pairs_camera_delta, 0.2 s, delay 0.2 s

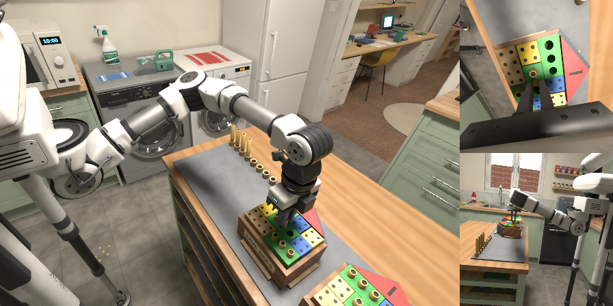R 134 159 563, -3 78 63, 84 -32 44, 14. Base. Camera 606, 4 -77 -63

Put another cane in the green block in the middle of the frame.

position x=-1 y=+11 z=+9 rotation rx=+0.0 ry=+0.1 rz=-0.1 grip=-6 | base forward=+0 left=+0 turn_left=+0.0
